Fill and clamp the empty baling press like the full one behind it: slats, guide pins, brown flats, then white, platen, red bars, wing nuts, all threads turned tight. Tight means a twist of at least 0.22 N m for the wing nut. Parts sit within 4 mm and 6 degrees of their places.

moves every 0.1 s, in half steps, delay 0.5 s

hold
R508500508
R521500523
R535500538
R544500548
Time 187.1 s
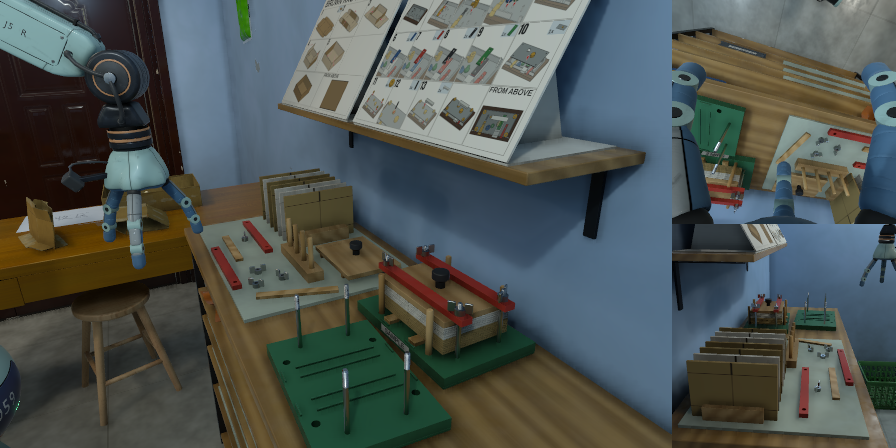C520 R422568429501600500482500598142t500418647i571541647m429541647e344469415

R541502547
R535502538
R520500522
hold
R501500502
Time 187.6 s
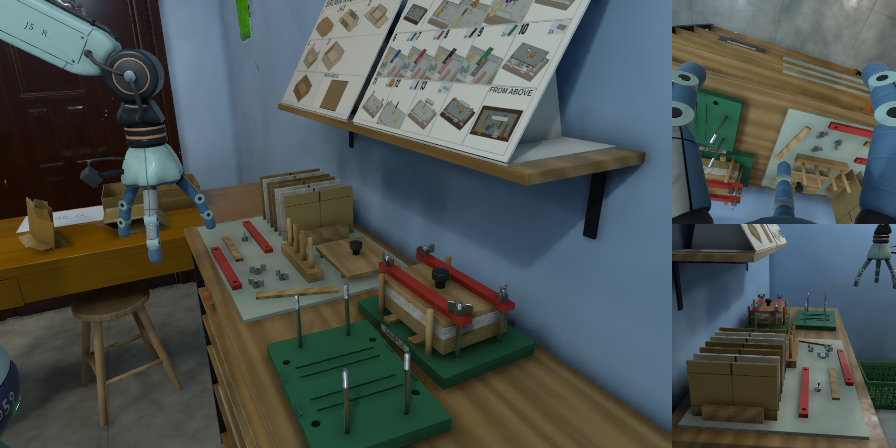C520 R429568436500600500482500598142t500418647i571541647m429541647e352470417

R500500500
hold
hold
hold
hold
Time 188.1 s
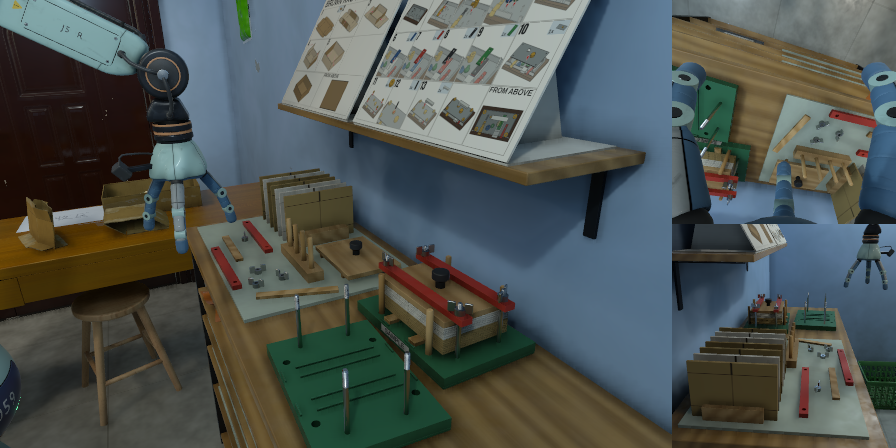C520 R434568442501600500482500598142t500418647i571541647m429541647e357472419

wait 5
R502502501t500501500i499500500m501500500
R512514513t500512500i490494500m510494500
R524528527
R535540536500502500500t500510499i491495499m509495499
R537544540t500507499i491495499m509495499
R537546540500502500500t500506500i490495500m510494500
R536546540500502500500t500505500i490494500m510494500
R536546540500502500500t500506500i489494500m511494500
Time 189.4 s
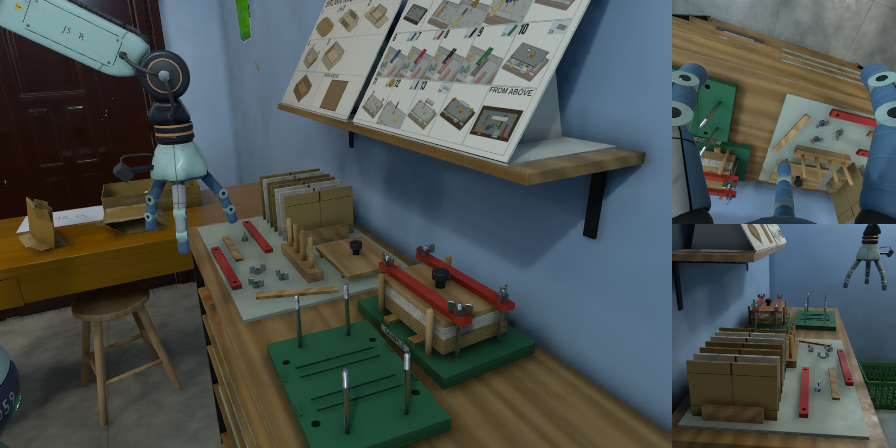C520 R437571445501600500482500598128t500428647i562536647m438536647e361473421

R538546542500502500500t500507500i490494500m510494500
R538544542t500508500i490494500m510494500
R536546542502502499500t500509500i490494495m510494495
R536546540502504499500t500509500i490494492m510494492
R536546540t500509500i488493487m512493487
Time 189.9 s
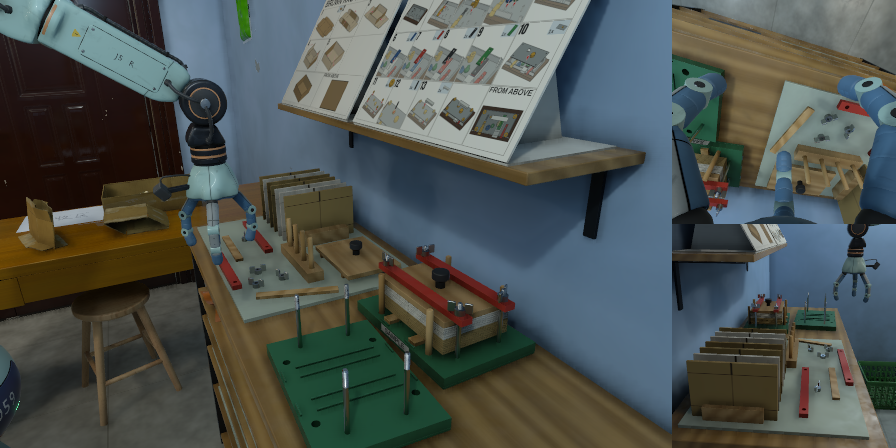C520 R447584456500600500484500599100t500438646i548528647m452528647e376481428

R536546540499502498500t500511495i491495490m509495490
R537546540499502498500t500512492i496498494m503498494
R537546540t500512489i498499498m502499498
R536546540501502498500t500512493i496498499m504498499
R530540535t500513498i487492493m513493493
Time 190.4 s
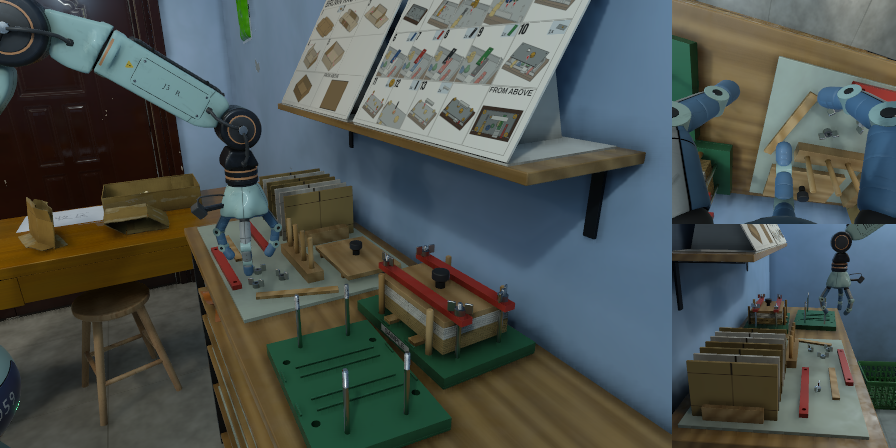C520 R456595466499600500486500599069t500450647i533519641m467519641e389492435

R524532529t500499501i501500500m500500501
R515518517t500498497i504502502m496502502
R505506505t500498496
hold
R499500498500502500500
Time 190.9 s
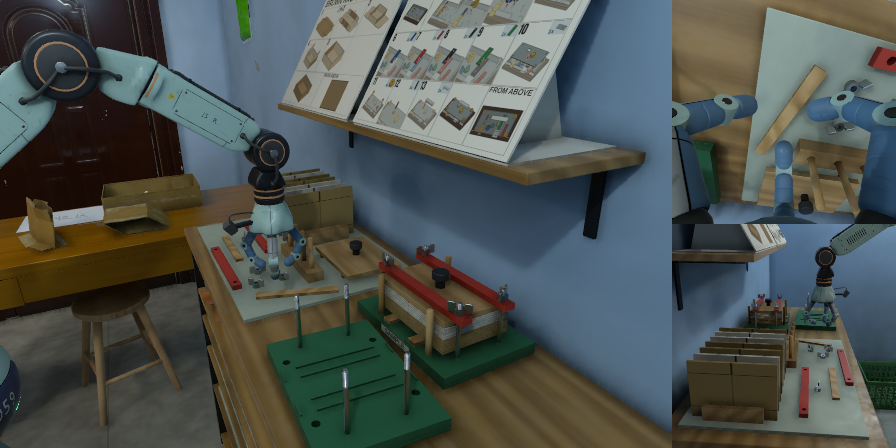C520 R467608478500600500488500599037t500471636i522513631m478513631e399505443

R500500500
hold
R501502502
R508514508
R518528514
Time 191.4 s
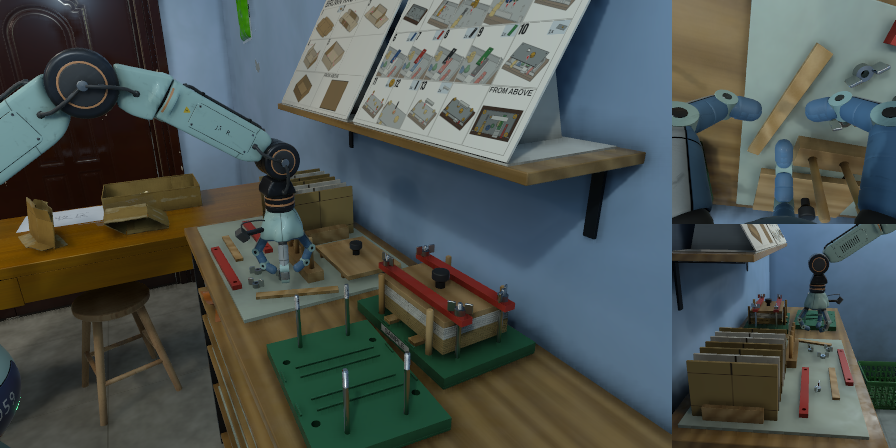C520 R469611480500600500489500599044t500470633i526515633m474515633e400508444

R524538519
R522538519
R514534513
R505528505
R502526501
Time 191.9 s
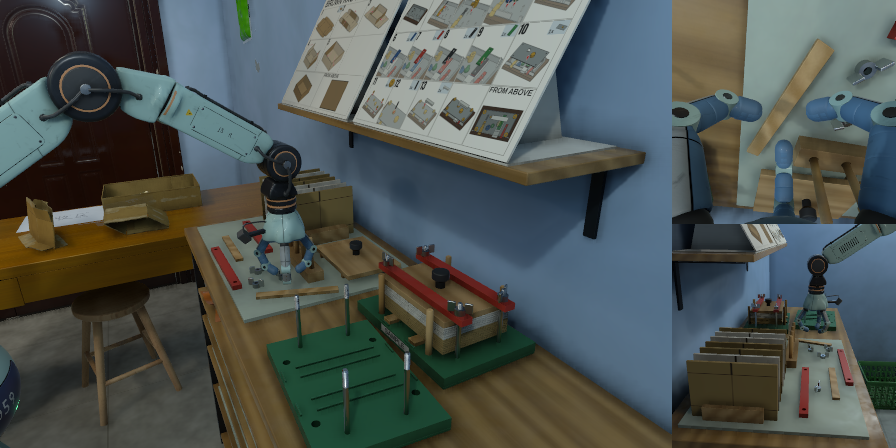C520 R471614481500600500489500599044t500470633i526515633m474515633e402512446

R500524500
R500516500
hold
hold
hold
